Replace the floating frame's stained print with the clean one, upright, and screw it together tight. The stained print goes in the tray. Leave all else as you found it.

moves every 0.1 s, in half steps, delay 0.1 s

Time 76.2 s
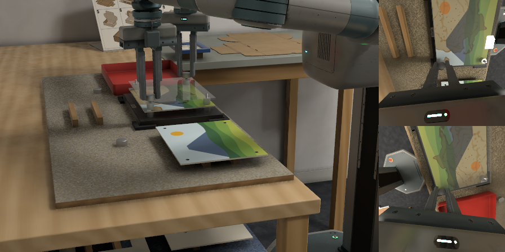C518 R495593653500600500400500505024e488511736 L474593595500600500590500544024e534527534

R501498502499352498500e490536502 L501498502500350500500e499482508
R501498502500352500500 L501498502499350498500
R501498502500352500500 L501498502500352500500
R501498502500350500500e490532500 L503498500500352500500e500478507
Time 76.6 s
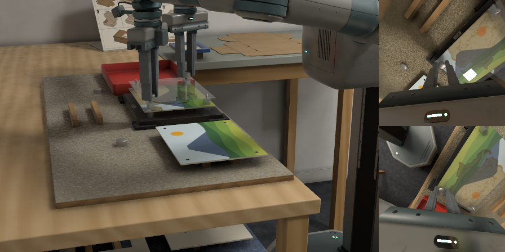C518 R495593653500600500430500429024e486516737 L474593595500600500527500596024e534524534

R501498502500350500500 L503498500500352500500
R501498502500352500500 L503498500500352500500
R501498502500352500500e492530499 L503498500500352500500e500478510
R501498502500352500500 L503498500500352500500
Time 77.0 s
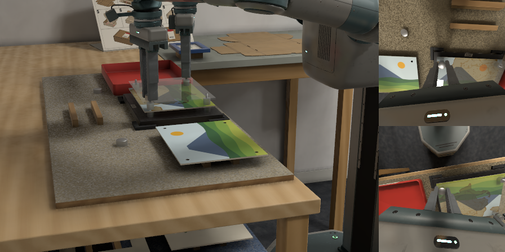C518 R495593653500600500506500400024e485521737 L474593595500600500447500585024e535520535

R501498502500352500500 L503498500498352501500
R503498500500352500500e493528497 L500498500500352500500e501476512
R503498500500360500500 L500498500500358500500
R503496500500398500500 L500496500500398500500
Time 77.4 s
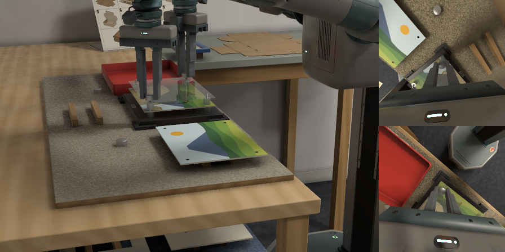C518 R495593653500600500578500437024e484526737 L474593595500600500402500518024e535516536

R503494500 L503494500500442500500
R501494502500478500500
L503494500
hold
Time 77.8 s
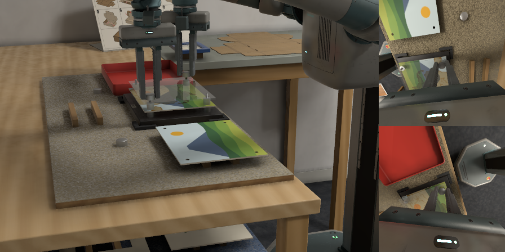C518 R495592653500600500597500477024e483528737 L474592595500600500404500473024e536514537

hold
hold
R502476499 L501476502
R500460500500504500500 L500460500500504500500
R486458500498520501500e507474503 L498458494500526500500
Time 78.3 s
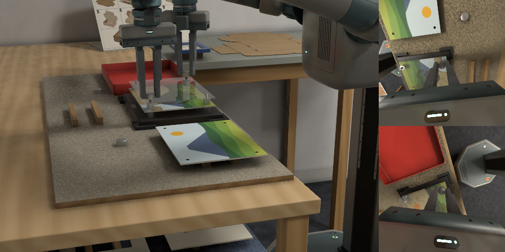C518 R495592653501600500597499477024e483528737 L474592594500600500404500473024e536513537

R467474501500544500500e506478508 L494474485500554500500
R441490503500574500500 L487490475500586500500
R419498503500598500500 L481498467500612500500e494528492
R407500504501612502500 L478500462500626500500e496530491
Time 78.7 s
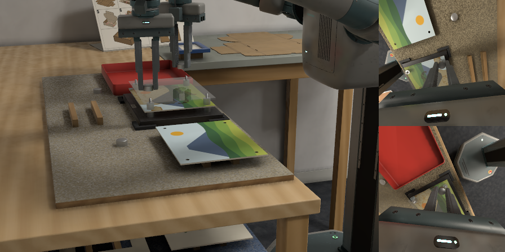C518 R491586653501600500591499459024e484523738 L473586593500600500400500497024e536513537

R403498505501618502500 L477498460498632501500e496530491
R403498505500620503500 L480498461498634501500e494532492
R403498505500620503500 L480498461498636501500e493532493
R403500505500620503500 L478500459500636500500e494530495
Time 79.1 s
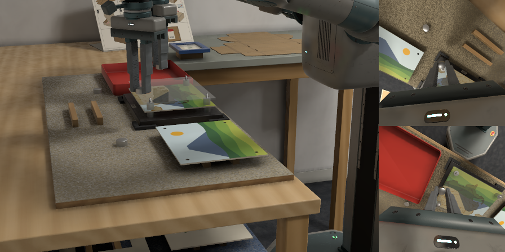C518 R475587654501600500547500412024e485522739 L468587587500600500423500564024e536517535

R403500505501620502500 L477500460500636500500e493528497
R403500505501622502500 L477500460500636500500e492528499
R403498505501622502500 L478500462500636500500e491526501
R403498505500620503500 L480502461498638501500e490528500
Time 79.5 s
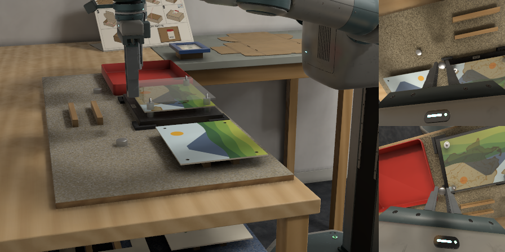C518 R459587656501600500481500402024e485521737 L464587580500600500488500599024e536522533

R403502505500620503500 L478504459498638501500e491526501
R403514505500620503500 L477514460498636501500e490528502
R407534504501614502500 L478526462500634500500e488534504
R429564504501588502500 L481554467500620500500e490544500
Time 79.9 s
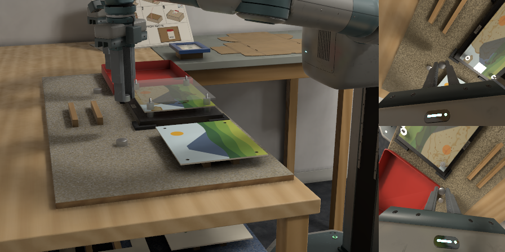C518 R443588657501600500423501436024e484521732 L460588574500600500561500579024e535526533

R453588503501558502500 L485582472500600500500e489556498
R477592502500530503500 L491590480498564501500e490558497
R494578502 L498582490498534501500e492550499
R501548502 L500554497e496532501
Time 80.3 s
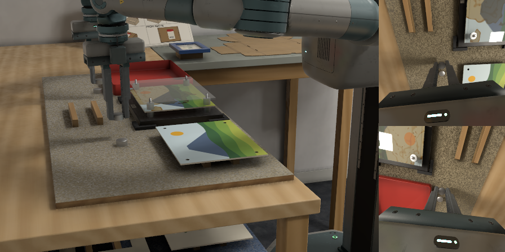C518 R433600657501600500404501472024e482527727 L457599569501600500595499531024e534533532

hold
hold
hold
hold
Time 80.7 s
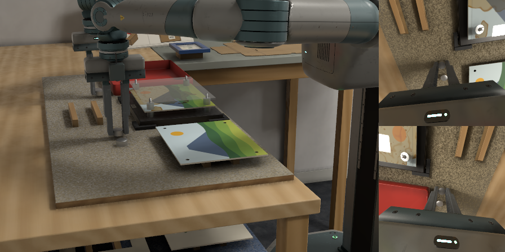C518 R433606658500600500404500474024e481530728 L457606568500600499597500526024e534537532

R502506499 L503506500
R502514499 L501514502
R503514500
R501508502500500500513 L501508502501500502513
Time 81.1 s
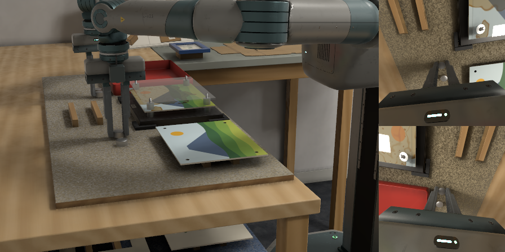C518 R433607657500600500404500474024e481531728 L457607568500600499597500526024e534537531

hold
hold
hold
R503494500 L503492500
R503470500 L503470500
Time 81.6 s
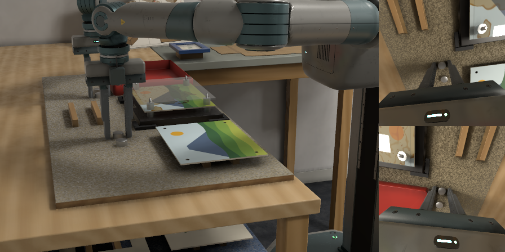C518 R433608657500600500404500474037e481532728 L457608568500600500597500526037e534538531

R503444500 L504444502
R510422500 L508422504
R523416501 L520416511
R557426501 L548426530e514458492
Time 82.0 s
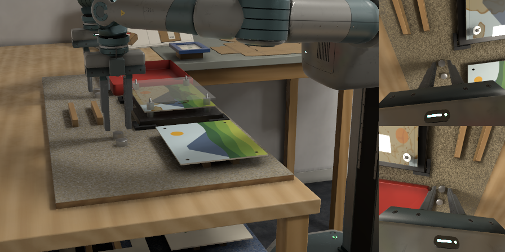C518 R433602657500600500404500474037e482528728 L457602568500600500597500526037e534535531

R593442503 L580442551499500498503e525464480
R626464504 L606464567e534470471
R641480506500500500503 L619480575
R648494505 L626494578502500499500
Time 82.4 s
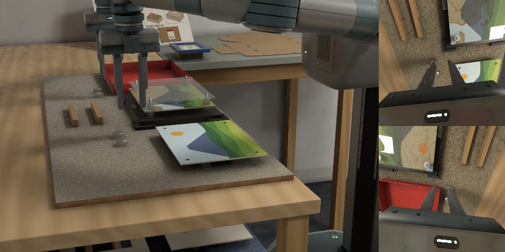C518 R445591657500600500404500474037e484521734 L467591574499600499597501526040e539528528

R644498506e513480532 L623500577
R627500503 L609502568
R603500503 L587500554
R566500503 L557500536
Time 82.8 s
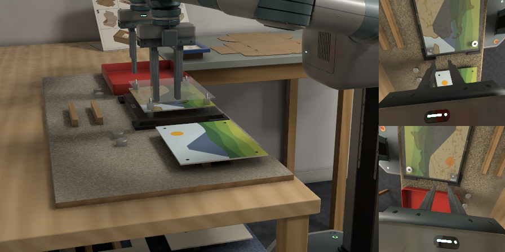C518 R467591657499600500404499474040e487517740 L487591586499600499597501526040e544527523

R534500503
hold
hold
hold
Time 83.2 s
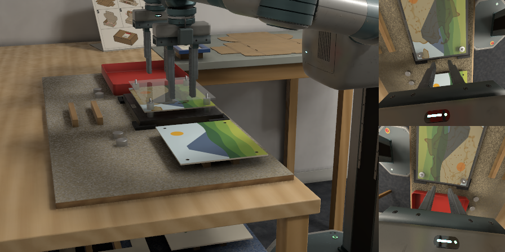C518 R475591657500600500404499474040e488516742 L493591590500600500596501526040e544527522

hold
hold
R503510498 L501510502
R503522498 L501522504e496508501
R505530497 L501530504
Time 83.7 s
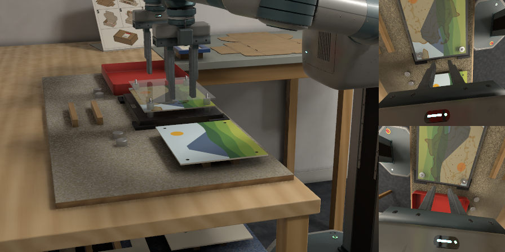C518 R476592657500600500404500474040e487517742 L494592590500600500596500526040e544527522

R502530496 L501528504
R505520489 L501520512
R507510483 L498510518
R508502484 L497502517
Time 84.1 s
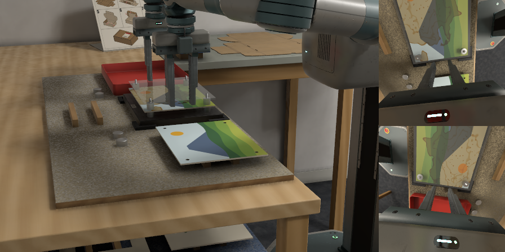C518 R476596656500600500404500474040e486519741 L493596591500600500597500526040e544528523

R506498491 L498496511
R506486491 L498486511
R506472491 L498472511
R506460491497500500500 L498458511
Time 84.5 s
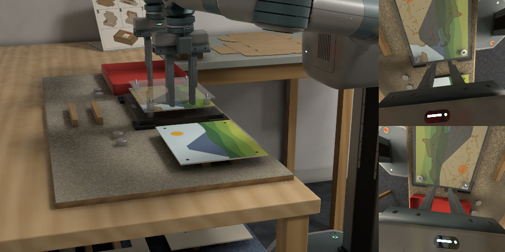C518 R476596656500600501403500474040e486519739 L493596592501600499597500526040e542528524

R503454490 L495454511
R484466484 L478466503
R458478476 L451480496
R425492467e491508463 L419490486e472504527
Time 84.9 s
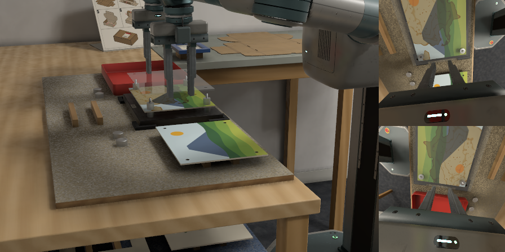C518 R475590655499600502403500474040e487516738 L492590591501600498597500526040e542526525

R401496460 L395494479e464508535
R387498455 L381496477e455508547
R382496454 L374496474e449512553
R381496452 L373496472e445512561
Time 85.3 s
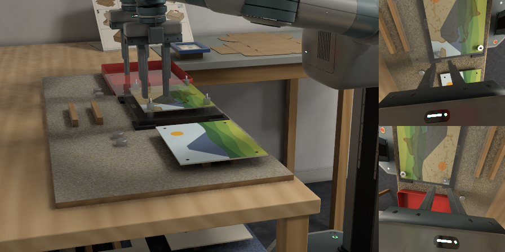C518 R458590651501600502403501474040e485517732 L475590587502600499597499526040e538526529

R378496452 L373496472e441516569
R378498452 L373498472e438518578
R382504454 L377504474e436522587
R400530458 L392530478e441530583
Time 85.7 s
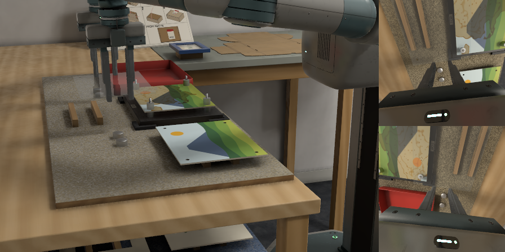C518 R437590645501600502403501474040e483521719 L454590581502600499597499526040e529528540

R423558467 L415558487
R453572475 L446572496
R480568482 L473566504
R498544487 L491544509
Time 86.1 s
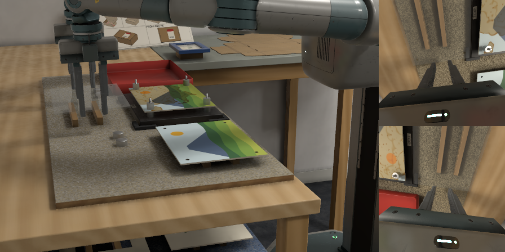C518 R424599642501600502403501474040e481528705 L441599578502600499597499526040e522533551

L498520511502500503500
hold
R506498491
hold
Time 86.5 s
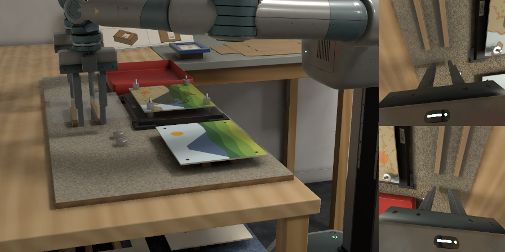C518 R424603641500600502403500474040e481532705 L441603578501600499597500526040e521537551

hold
R506502491 L501502512
R506506491 L501506512
L501506512
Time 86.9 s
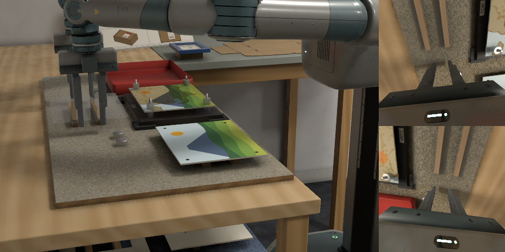C518 R423604641500600502403500474040e481532705 L441604578501600499597500526040e521537551

L500502510
R503500500 L503500500
R501496509 L505496494
R501472512 L506472491
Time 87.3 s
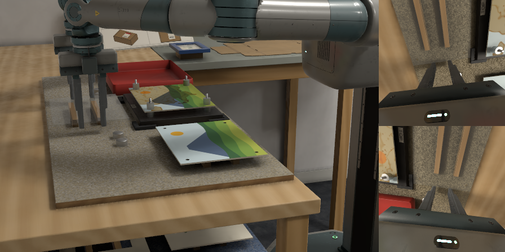C518 R423605641500600501403500474040e481532705 L441605578500600499597500526040e521537551

R501446512 L506446491
R507426507 L510426500e500464507
R521426505500500500497 L520426508500500500497e507458503
R552442505 L547440525
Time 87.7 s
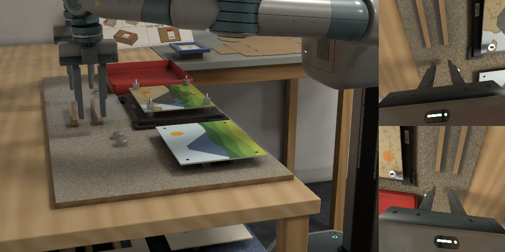C518 R424597643500600500403500474038e481529707 L441597577500600500597500526039e522534549

R585458506 L574456543
R612474506 L596474557
R625484507500500500495 L608486563500500500496
R631494508e507476559 L612494565e533492453
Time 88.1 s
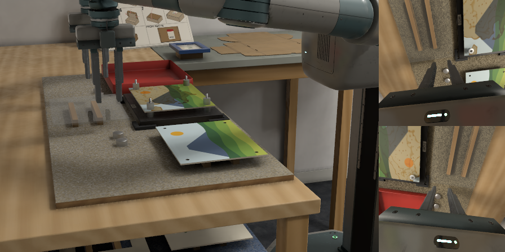C518 R437590643499600500403499474032e482523714 L453590583500600499597501526032e527529543

R626498509e507478549 L609498565502500499500e530490462
R611500508e507482537 L595498555
R588498507 L577500543
R556498502 L548500527
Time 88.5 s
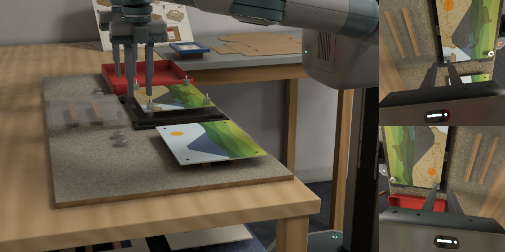C518 R456590644499600500403499474032e484519724 L470590592499600499597501526033e533526536

R528500502 L525500514
hold
hold
hold
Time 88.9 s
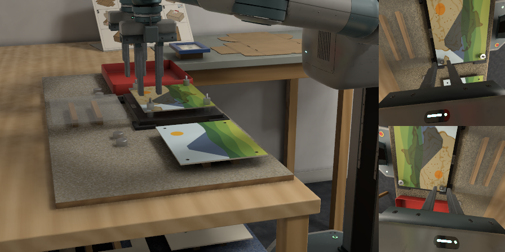C518 R461590644500600500403500474032e484518726 L474590594500600500597500526033e534526534

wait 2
R503514500 L501516502
R503532500 L501532502
R503546500 L503546500
R501546502 L503544500
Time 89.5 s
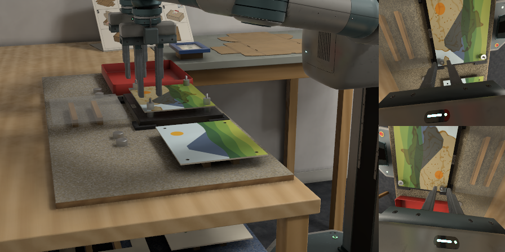C518 R461592644500600500403500474032e484519726 L474592595500600500597500526033e533527534

R501530502 L503532500
hold
R503504500
R503500500500500500481 L503498500500500500480
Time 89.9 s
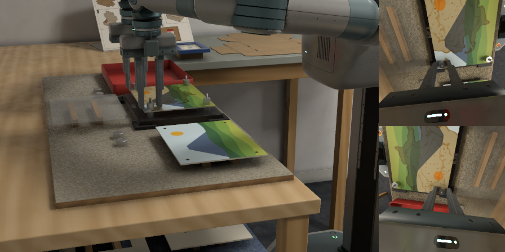C518 R461598644500600500403500474032e483522726 L474598595500600500597500526033e533531534

hold
hold
hold
R503494500 L501494502
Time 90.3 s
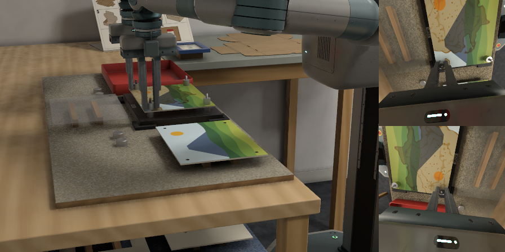C518 R461598644500600500403500474017e483522726 L474598594500600500597500526017e533531534

R503476500 L502476503
R501456502 L501456502
R501444502 L503442500
R501442502 L503442500
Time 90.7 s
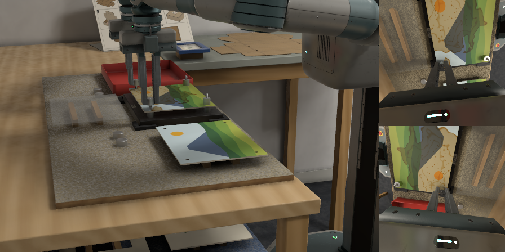C518 R461595644500600500403500474017e483521726 L474594595500600500597500526017e533530534

R502448499 L503450500e500470510
R498460501 L499460498e500478507
R481476511 L491474480e501490502
R457488523 L477488457e504502495
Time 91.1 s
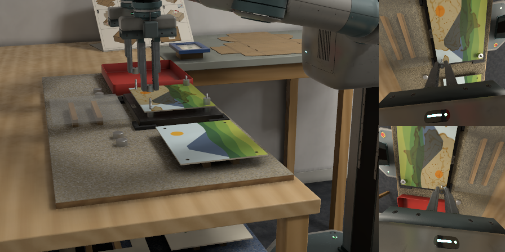C518 R461587644500600500403500474017e484517726 L474587594500600500597500526017e534525535

R428496536 L460496430
R406500547 L447500408
R393502553 L441502395
R388502557e496520501 L437502390
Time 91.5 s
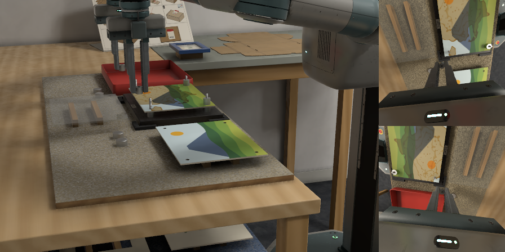C518 R449586650501600500403501474017e484518727 L467586583501600501597499526017e535525533

R387502558e494518487 L438502387
R385502559e493520480 L438504387
R388514557e492526471 L439514389
R396532551 L442532397
